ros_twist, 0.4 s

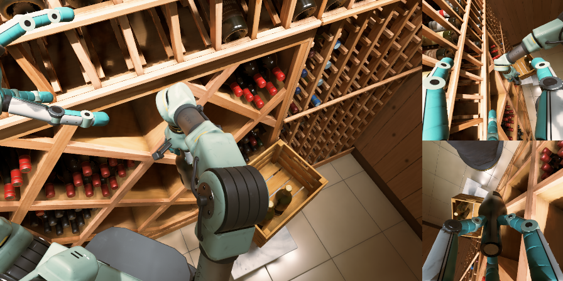R 456 -17 887, 2 2 -100, 74 67 3, 22, tips 0 -20 145, 17 8 145, -16 9 145. L 296 48 1327, 76 -32 -57, -47 -87 -14, 142, tips 0 82 147, 71 -41 147, -71 -41 147. Camera 109 -243 1613, 48 20 -85, 36 -93 -1

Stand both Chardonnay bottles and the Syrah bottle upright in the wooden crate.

right_twist: {linear: {x: 0.097, y: -0.146, z: -0.160}, angular: {x: -0.04, y: 0.04, z: -0.10}}
right_gripper: {position: 0.007}
right_thumb: {thumb_x: 0.000, thumb_y: 0.000, thumb_z: 0.000}
right_index: {index_x: 0.000, index_y: 0.000, index_z: 0.000}
right_middle: {middle_x: 0.000, middle_y: 0.000, middle_z: 0.000}
left_twist: {linear: {x: -0.004, y: 0.001, z: 0.000}, angular: {x: 0.00, y: 0.00, z: 0.00}}
left_gripper: {position: 0.142}
left_thumb: {thumb_x: 0.000, thumb_y: 0.000, thumb_z: 0.000}
left_index: {index_x: 0.000, index_y: 0.000, index_z: 0.000}
left_middle: {middle_x: 0.000, middle_y: 0.000, middle_z: 0.000}
